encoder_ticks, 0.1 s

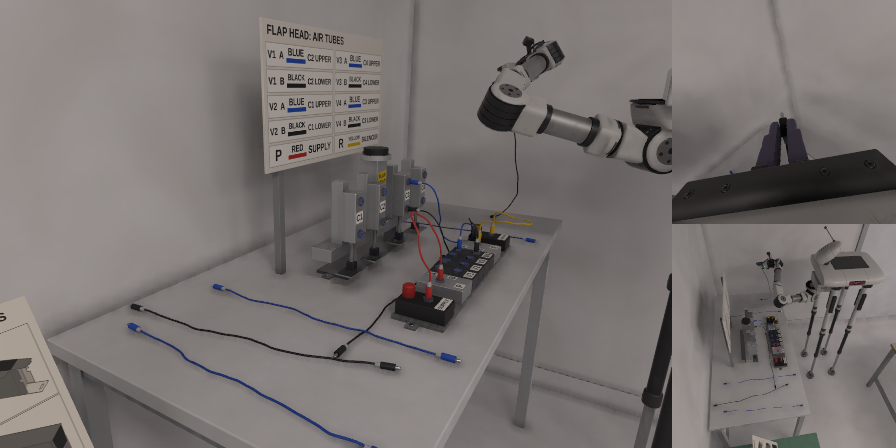R joints -32 101 58 126 122 71 -62, 678 -311 1305, 72 -60 -34, -64 -77 1, 10. Torso joints 687. Base. Camera 296 1303 1300, 50 -82 -28, -85 -52 1
1684,3197,2710,3476,3437,2858,1340,10,687,0,0,2048

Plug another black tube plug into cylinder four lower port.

1667,3179,2721,3498,3451,2853,1338,0,686,0,0,2048
